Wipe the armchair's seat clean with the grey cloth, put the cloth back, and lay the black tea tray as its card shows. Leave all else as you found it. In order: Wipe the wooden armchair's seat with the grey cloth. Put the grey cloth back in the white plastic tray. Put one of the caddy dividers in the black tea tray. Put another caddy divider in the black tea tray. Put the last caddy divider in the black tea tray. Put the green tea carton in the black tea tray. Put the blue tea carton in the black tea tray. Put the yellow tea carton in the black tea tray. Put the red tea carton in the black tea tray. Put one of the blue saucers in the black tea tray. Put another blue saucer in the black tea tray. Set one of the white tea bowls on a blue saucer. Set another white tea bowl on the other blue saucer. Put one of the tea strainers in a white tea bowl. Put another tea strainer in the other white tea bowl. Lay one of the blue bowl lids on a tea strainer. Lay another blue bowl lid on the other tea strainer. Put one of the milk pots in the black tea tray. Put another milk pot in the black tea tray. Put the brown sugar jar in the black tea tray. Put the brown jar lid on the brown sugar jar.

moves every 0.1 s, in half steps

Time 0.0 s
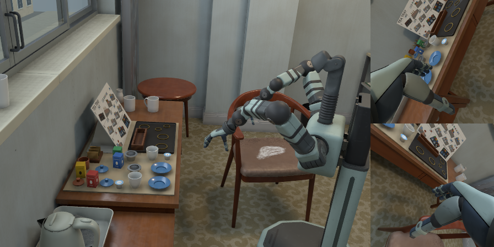C525 R592719724500600500409500541081t513490603i518589604m503590605r489590602e672645741 L548716643500600500591500458081t513510603i518411604m503411605r489410602e593641574

R502498499 L502498499
R505490492500496500500
R511476484499488498500
R517462475498480497500
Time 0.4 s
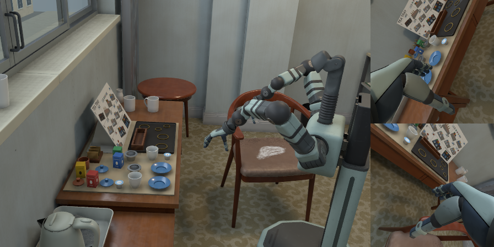C525 R593716722501600499407501536081t513490603i518589604m503590605r489590602e673645741 L548716643501600500591500458081t513510603i518411604m503411605r489410602e593641574

R520452471498472494500
R520450468498466494500
R522452467498466494500e525504506
R526456470498466494500e519512512
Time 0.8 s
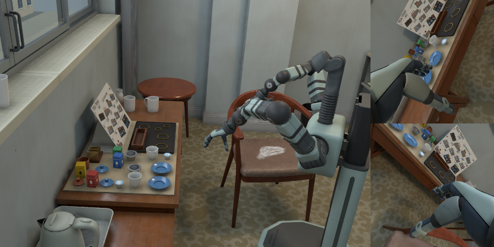C525 R598706716505600499401505513081t513490603i518589604m503590605r489590602e680644742 L548716643501600500591500458081t513510603i518411604m503411605r489410602e593641574

R527460471499464491500e511514514
R530464472499464491500e509514514
R531466471500464493500e506514513
R537470472500466493500e506514513 L502500499
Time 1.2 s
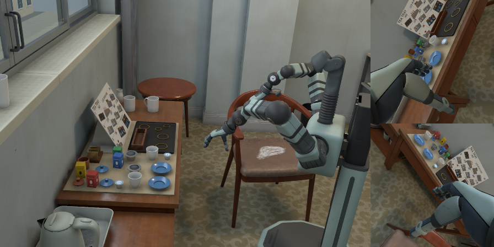C525 R604699710510599501401511487081t513490603i518589604m503590605r489590602e683647745 L548716643501600500591500458081t513510603i518411604m503411605r489410602e593641574

R541472472502466492500e510510508
R546474471503466493500e510508505
R550476471503466493500e510510508
R548480475501472494500
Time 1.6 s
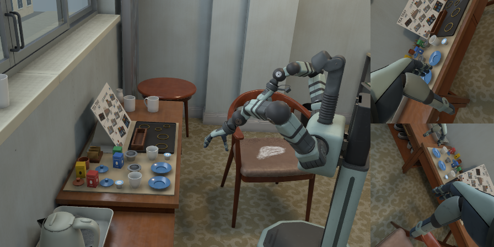C525 R614694705514599506408516464081t513490603i518589604m503590605r489590602e685649746 L548716643500600500591500458081t513510603i518411604m503411605r489410602e593641574

R542486481500480496500
R530492488501488497500
hold
hold
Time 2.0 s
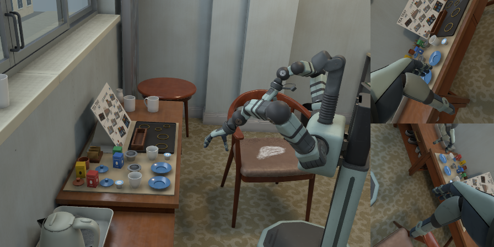C525 R619692703515599508411517457081t513490603i518589604m503590605r489590602e688650747 L548716643501600500591500458081t513510603i518411604m503411605r489410602e593641574

hold
hold
B502501500
B508502499
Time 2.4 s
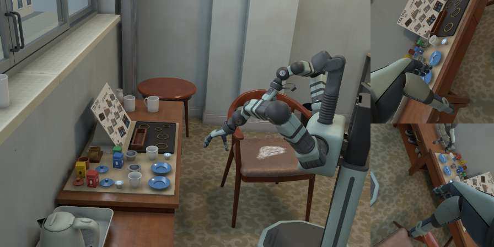C525 R619692703515599508411517458081t513490603i518589604m503590605r489590602e688650747 L547716643500600500591500458081t513510603i518411604m503411605r489410602e593641574

B517504497
B526506495
B534508493
B541509492
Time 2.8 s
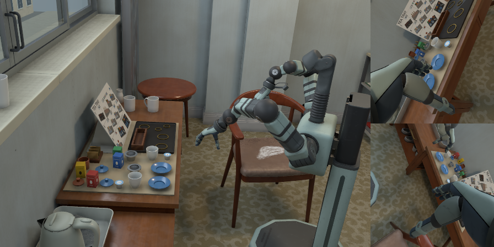C525 R610692706515599507410517459081t513490603i518589604m503590605r489590602e679650749 L538716647500600500590500457081t513510603i518411604m503411605r489410602e582641577

B547511492
B553512491
B558513490
B561514489
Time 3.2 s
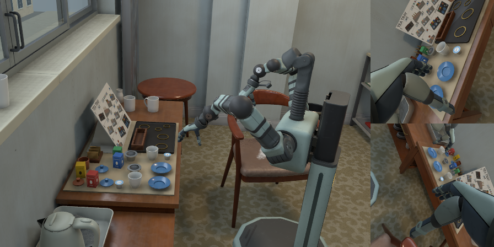C525 R587692713516599507409517462081t513490603i518589604m503590605r489590602e661650753 L514716656501600500589500454081t513510603i518411604m503411605r489410602e559641584

B563515488
B563514488
B563514489
B561514489
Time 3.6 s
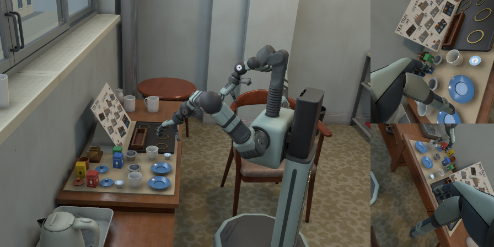C525 R566692721516598506408517464081t513490603i518589604m503590605r489590602e639650759 L491716666501600500587500452081t513510603i518411604m503411605r489410602e531641594

R503498498 B559514489
B554512490
B549511491
B543510492
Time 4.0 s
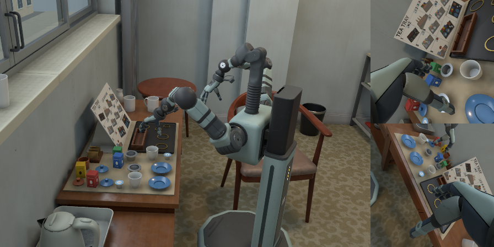C525 R544692730516598506407517467081t513490603i518589604m503590605r489590602e619650765 L467716678501600500586500449081t513510603i518411604m503411605r489410602e507641603

B537509494
B529507495
B520505496
B512503498
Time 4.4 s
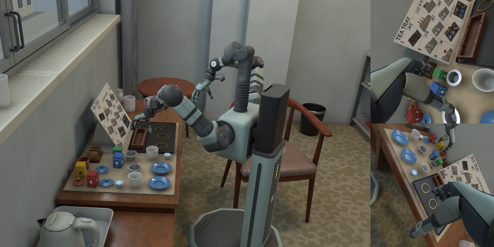C525 R534692734517598506407517469081t513490603i518589604m503590605r489590602e609650768 L456716683501600500585499447081t513510603i518411604m503411605r489410602e494641608

hold
hold
hold
hold
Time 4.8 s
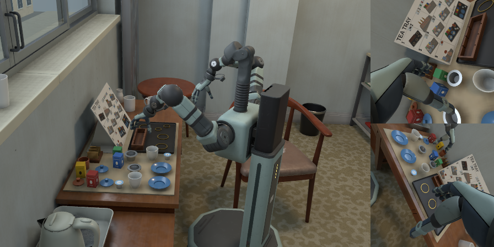C525 R534692733516599506407517468081t513490603i518589604m503590605r489590602e608650769 L456716683500600500585500448081t513510603i518411604m503411605r489410602e493641608

hold
hold
hold
hold
L487504480t500498501i500502501m500503500r500503500
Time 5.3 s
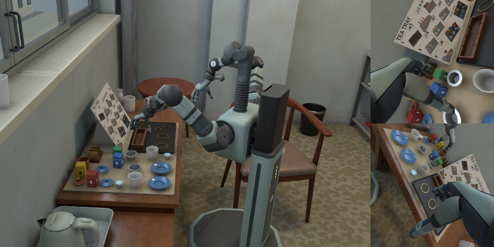C525 R533692734516599506407517468081t513490603i518589604m503590605r489590602e607650769 L456716683501600500585500448081t513510603i518411604m503411605r489410602e493641609

L471508457t500496501i500505501m500505500r500505500
L456514431500496500500t500496501m500505500r500505500
L448518414500494500500t500497501i500502500m500501500r500503500
L447522405500490500500t500490501i500503501m500502500
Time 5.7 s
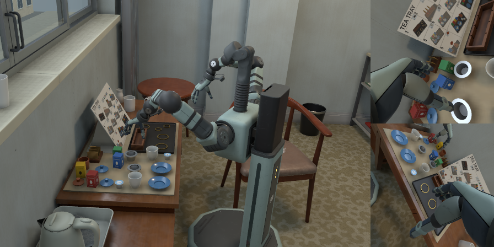C525 R533692734516599506407517468081t513490603i518589604m503590605r489590602e607650769 L448719670501600500586500449078t513506604i518416605m503415605r490415602e491646598

L448524403500486500500t500499500i500501500
L450524402498482501500e498542437
L450524402498480501500
L451524401500478500500i500499500
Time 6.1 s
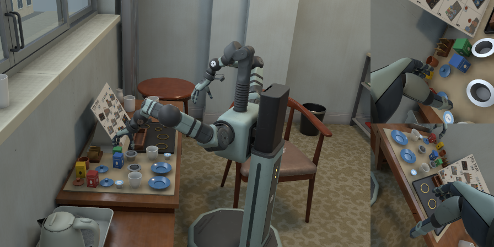C525 R533692734516599506407517468081t513490603i518589604m503590605r489590602e607650769 L437724650500600500592500460075t513504605i518417605m503416605r490415602e492654584

L453526400500478500500
L456526400498478501500
L457526402498476501500e507548458
L457528402498476501500e502564458
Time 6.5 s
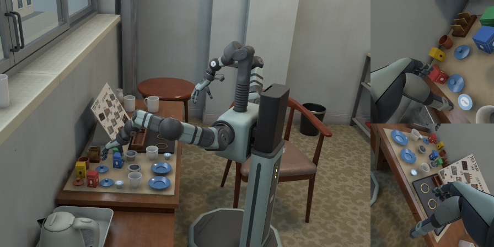C525 R533692733516599506407517468081t513490603i518589604m503590605r489590602e607650769 L427730630500600501597500475076t513505604i518416606m503416605r490415602e493664573

L459530401498476501500e499580458
L460530402500476500500e499580465
L461532401500474500500e500574474
L461532401498476501500e501560483
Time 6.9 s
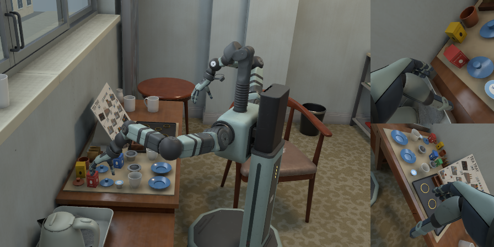C525 R533692733516598506407517468081t513490603i518589604m503590605r489590602e607650769 L417736609500600501600500493076t513505604i518416606m503416605r490415602e494680566

L461532401498476501500e501546487
L461532401498478501500
L464536402498478501500
L462538403498480501500
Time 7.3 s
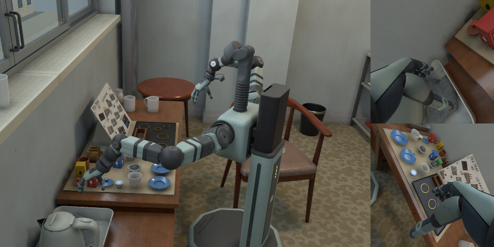C525 R533692733516599506407517468081t513490603i518589604m503590605r489590602e607649769 L409744588500600500600500509076t513505604i518416606m503416605r490415602e495688563

L464538405498482501500
L465538406498484501500
L467536414499486503500
L472530430499490503500
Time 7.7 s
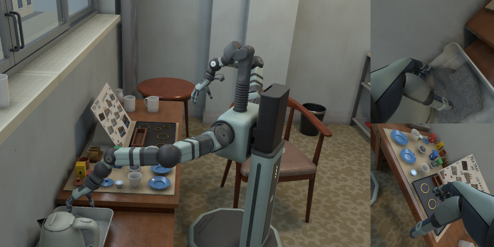C525 R533692733516598506407517469081t513490603i518589604m503590605r489590602e607649769 L401752569500600500598500521076t513505604i518416606m503416605r490415602e491687566

L482524452
L491510478
L499502491
hold
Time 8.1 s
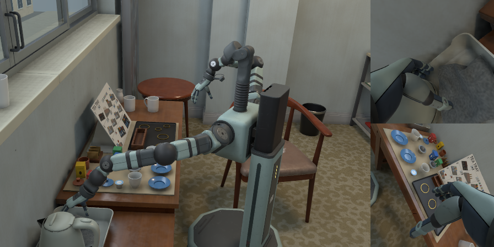C525 R533692733516598506407517469081t513490603i518589604m503590605r489590602e607649769 L398756562500600500597500523076t513505604i518416606m503416605r490415602e489686569

hold
hold
hold
L504496502
L506496501500498500500
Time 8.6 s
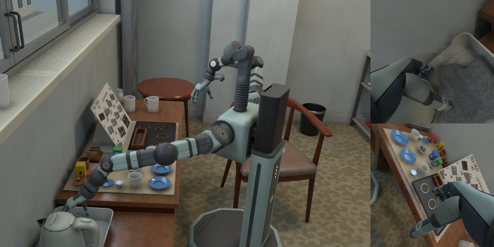C525 R533692733516598506407517469081t513490603i518589604m503590605r489590602e607649769 L398756562500600500597500523076t513505604i518416606m503416605r490415602e489687569

hold
hold
hold
L501520502
L501544502
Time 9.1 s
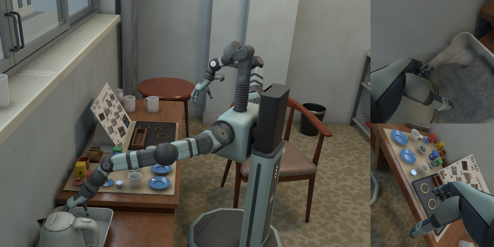C525 R533692733516598506407517469081t513490603i518589604m503590605r489590602e607649769 L399757562500600500597500524076t513505604i518416606m503416605r490415602e489687569

L500564500
L499570498
L500568500
L500560500
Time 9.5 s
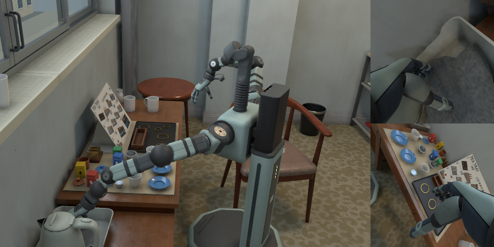C525 R533692733516598506407517469081t513490603i518589604m503590605r489590602e607649769 L398772562500600500597500524076t513505604i518416606m503416605r490415602e485691573

L501544502
L503530501
L503512501
hold
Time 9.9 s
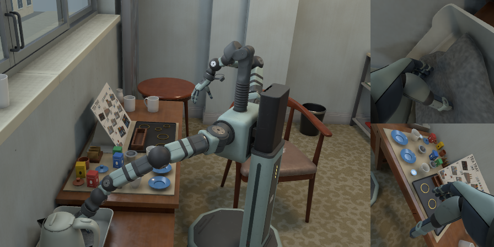C525 R534692734516599506407517468081t513490603i518589604m503590605r489590602e607649769 L398779562500600500597500524077t513506604i518416606m503417605r490415602e483694576

Lt500499500
hold
Lt500497500i500501499m500502500r500502500
Lt500494500i500504500m500505500r500505500
Lt500494500i500505500
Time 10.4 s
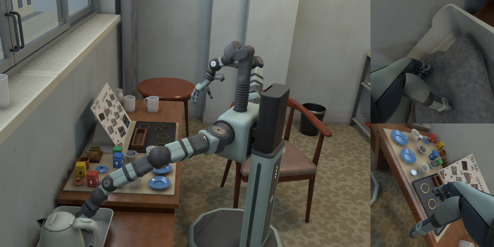C525 R533692734516599506407517468081t513490603i518589604m503590605r489590602e607649769 L398779562499600500597500524076t513505604i518417605m503417605r490416602e483695576

Lt500493500i500506500m500506500r500505500
L504500500t500493500i500506500m500506500r500505500
Lt500493500i500506500m500506500r500505500
Lt500493500i500506500m500505500r500505500
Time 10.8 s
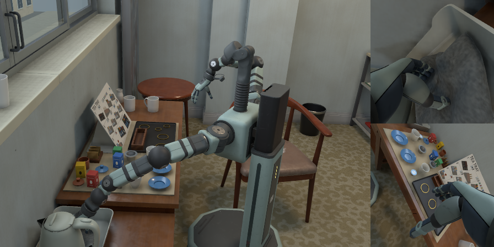C525 R533692733516598506407517469081t513490603i518589604m503590605r489590602e607649769 L398779563500600500597500524063t513498604i517423605m503423605r490423602e483694576

Lt500493501i500506501m500505501r500505500
Lt500494501i500506501m500505501r500505500
Lt500494500i500506500m500505500r500505500
Lt500496500i500504500m500505500r500505500
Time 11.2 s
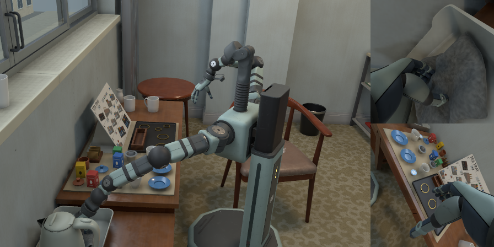C525 R533692733516599506407517469081t513490603i518589604m503590605r489590602e607649769 L398779563500600500597500524050t512491605i517429606m503429605r490429602e483694576

Li500504500m500505500r500505500
Lt500496500i500505500m500505500r500505500
Lm500505500r500505500
Lt500496500i500505500m500505500r500505500
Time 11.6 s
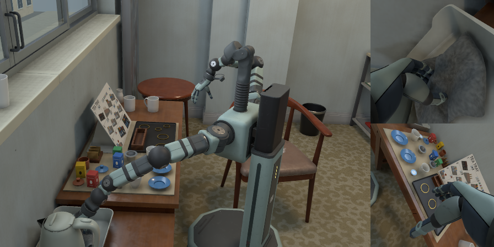C525 R533692733516599506407517469081t513490603i518589604m503590605r489590602e607649769 L398779562500600500597500524042t512488605i517433605m503434605r490435602e483694576

Lt500496500i500505500m500505500r500505500
Lt500496500i500505500m500505500r500505500
Lt501496500i500505500m500505500r500505500
Lt501495500i500506500m500505500r500505500
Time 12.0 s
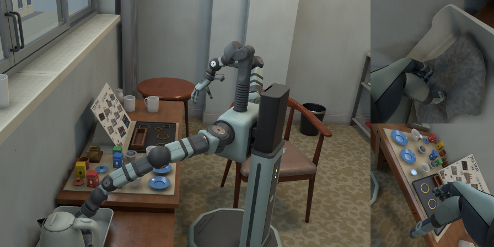C525 R533692733516599506407517468081t513490603i518589604m503590605r489590602e607649769 L398779562500600501597500524034t512485605i517438606m503440605r490441602e483694576

Li500506500m500505500r500505500
Lt500495500i500506500m500505500r500505500
Lt500495500i500506500m500505500r500505500
Lt500495500i500506500m500505500r500505500
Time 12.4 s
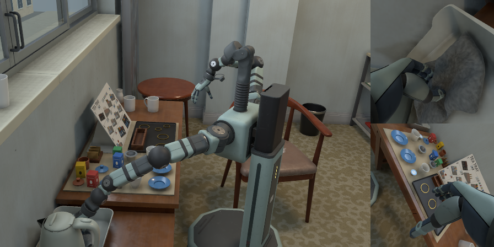C525 R533692733516599506407517468081t513490603i518589604m503590605r489590602e607649769 L398779562500600501597500524024t512481605i517444606m503446605r490447602e483694576

Lt500494500i500506500m500505500r500505500
L503500498t500494500i500506500m500505500r500505500
L504484500t500494500i500507500m500505500r500505500
L504466500t500494499i500507499m500505500r500505500
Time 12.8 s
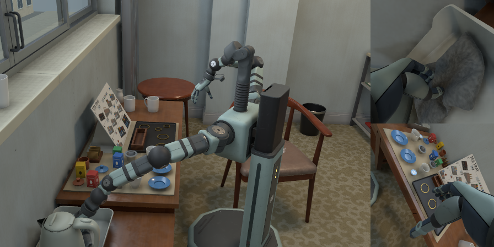C525 R533692733516598506407517469081t513490603i518589604m503590605r489590602e607649769 L398778562500600500597500524013t513476605i517450606m503451605r490452602e483694575

L504442500t500494499i500507499m500505500r500505500
L503426501t500494500i500506499m500505500r500505500
L503420501i500505499m500505500r500505500
L503420501t500495500i500505499m500506500r500505500
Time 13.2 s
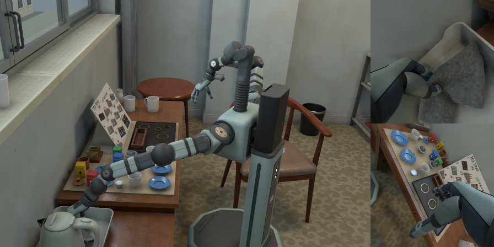C525 R533692733516598506407517469081t513490603i518589604m503590605r489590602e607649769 L398764562500600500597500524003t512472605i517456606m503456606r490459603e487688571

L503422501t500492499i500505498m500506499
L504426502t501487496i500506498m501504497
L504438502t503470487i498515493m501509494
L503454501t506458475i497523487m502514491
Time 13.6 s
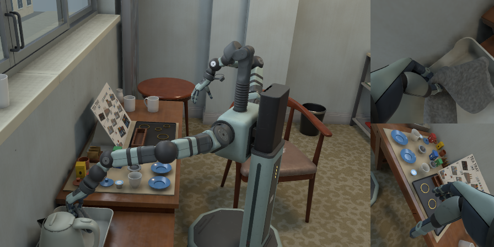C525 R533692733516598506407517469081t513490603i518589604m503590605r489590602e607649769 L398750562499600500597500524001t512470605i518457606m503457606r490462602e489684569

L502474499t507456472i496525485m502516491
hold
hold
hold
